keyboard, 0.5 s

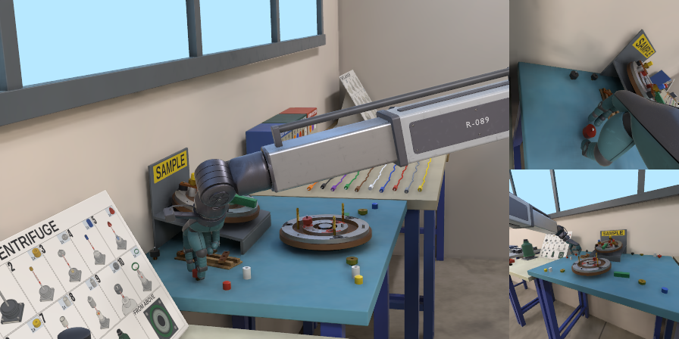R -137 494 1379, 0 100 0, -33 0 94, 32, tips 15 24 122, 24 71 123, 7 71 123, -8 31 79, -18 33 70. Base. Camera 1369, -1 21 98, 100 4 0

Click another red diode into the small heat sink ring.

> x12 thumb 0 7 0 index 0 -7 1 middle 0 -5 0
